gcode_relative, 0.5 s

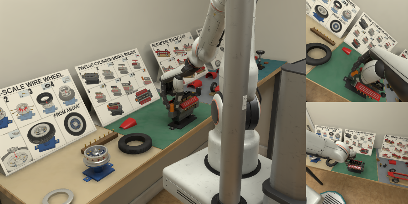R 484 -115 116, 4 2 -100, 97 25 4, 0, tips 13 50 178, 35 76 178, 9 63 98, -14 59 88, -31 58 79. Base. Camera -468 675 641, 75 -54 -38, -60 -80 -5

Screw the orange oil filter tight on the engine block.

G91 G1 X0.3 Y0.1 Z-0.1
M100 (thumb) 6.7 0.5 -3.3
M100 (index) -5.2 1.5 -1.3
